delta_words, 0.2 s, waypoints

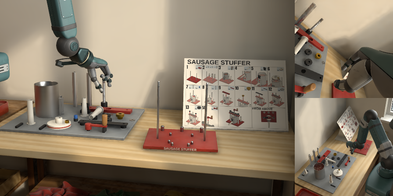R -155 349 1521, 31 94 11, 51 -26 82, 19, tips 15 23 124, 15 71 125, 6 43 74. Base. Camera 1391, 0 25 97, 100 -1 0

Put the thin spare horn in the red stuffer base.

R down 21 open 1t500500500i500500500m500500501 B500500500
